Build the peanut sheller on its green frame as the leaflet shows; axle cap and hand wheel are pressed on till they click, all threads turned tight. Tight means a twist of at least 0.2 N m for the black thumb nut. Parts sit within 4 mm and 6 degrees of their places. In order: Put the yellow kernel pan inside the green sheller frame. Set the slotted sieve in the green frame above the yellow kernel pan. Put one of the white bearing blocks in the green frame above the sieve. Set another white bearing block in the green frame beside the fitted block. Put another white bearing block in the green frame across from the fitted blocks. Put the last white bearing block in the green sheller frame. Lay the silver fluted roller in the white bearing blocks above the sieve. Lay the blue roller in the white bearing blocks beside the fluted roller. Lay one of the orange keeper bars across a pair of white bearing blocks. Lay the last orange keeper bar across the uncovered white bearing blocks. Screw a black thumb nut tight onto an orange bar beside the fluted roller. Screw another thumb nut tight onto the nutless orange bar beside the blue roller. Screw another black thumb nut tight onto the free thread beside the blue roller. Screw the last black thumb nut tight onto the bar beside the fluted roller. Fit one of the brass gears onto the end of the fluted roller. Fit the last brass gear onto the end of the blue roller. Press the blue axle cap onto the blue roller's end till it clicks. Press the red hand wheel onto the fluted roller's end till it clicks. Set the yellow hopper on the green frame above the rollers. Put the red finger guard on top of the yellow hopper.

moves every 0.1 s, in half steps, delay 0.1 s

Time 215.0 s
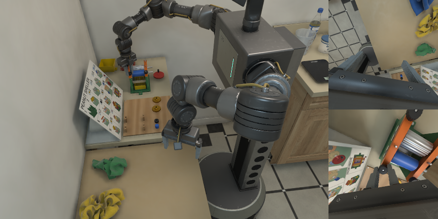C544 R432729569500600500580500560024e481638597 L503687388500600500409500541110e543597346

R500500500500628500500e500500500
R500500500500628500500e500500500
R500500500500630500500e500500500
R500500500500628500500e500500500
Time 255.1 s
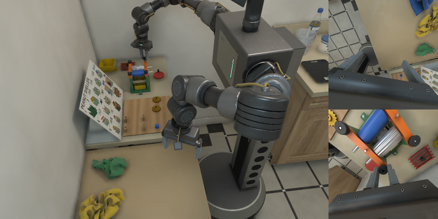C544 R454727604499600500410500543024e506631624 L503687388500600500409500541110e543596346

R500512500
hold
R500500500500500500500
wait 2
R500500500500546500500
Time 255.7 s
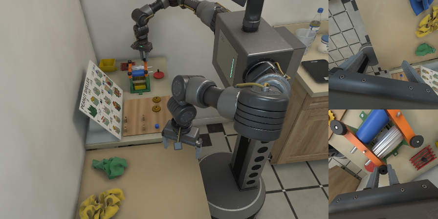C544 R454729604500600500410500543024e506634624 L503687388500600500409500541110e543596346

R500500500500592500500
R498500501500618500500
R500500500500620500500
R500500500500620500500e500506500
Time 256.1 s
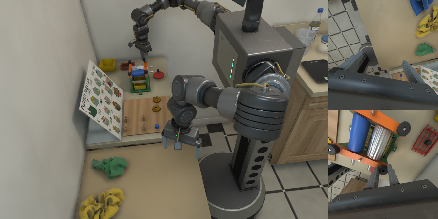C544 R454729604500600500441500581024e506635625 L503687388500600500409500541110e543596346

R500500500500618500500
R500500500500620500500
R500500500498622501500
R500500500498622501500
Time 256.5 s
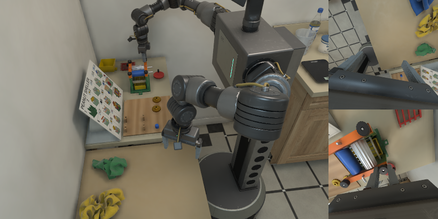C544 R454729604500600500510500600024e506637625 L503687388500600500409500541110e543596346

R500500500500620500500e502504503
R500500500500618500500
R502500499500620500500
R502500499500620500500
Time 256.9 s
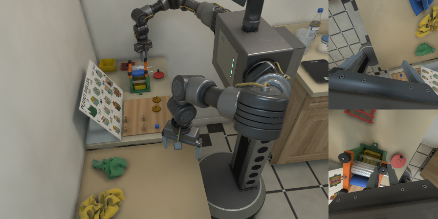C544 R454729604500600500580500559023e507639625 L503687388500600500409500541110e543596346

R502500499498620501500e501498502 Le501500502
R502500499500620500500
R502500499500620500500e500494500
R501500497500620500500
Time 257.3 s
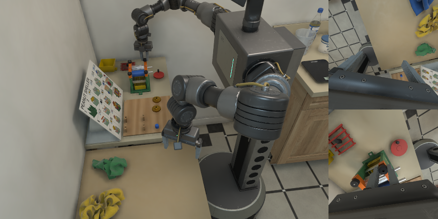C544 R455729604500600500595500470023e507639626 L503687388500600500409500541110e543596346

R499500498500620500500
R499500498500620500500e500498500
R499500498500620500500
R499500498500620500500
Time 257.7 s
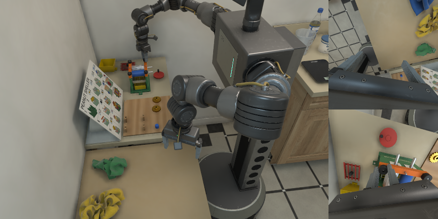C544 R455729604500600500551500414023e507640626 L503687388500600500409500541110e543596346

R499500498500622500500e502504503
R499500498500620500500
R499500498500612500500
R499500498500574500500
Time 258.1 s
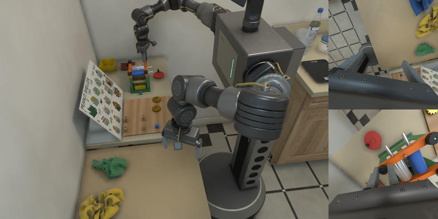C544 R455729604500600500471500404023e507640626 L503687388500600500409500541110e543596346

hold
hold
hold
R500500500500496500510
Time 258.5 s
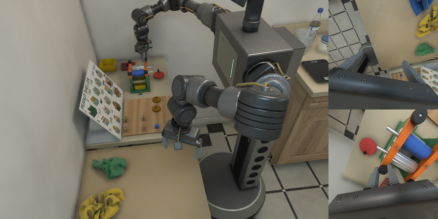C544 R455729604500600500434500425023e507641626 L503687388500600500409500541110e543596346

R500500500500486500508
R498500501500446500500
R498500501500404500500e497488499
R500500500500378500500
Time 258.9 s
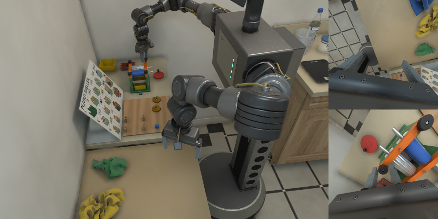C544 R454729604500600500454500411031e507641626 L503687388500600500409500541110e543596346

R500500500501374502500
R500500500501374502500
R501500502500374500500e499488498
R501500502502372499500
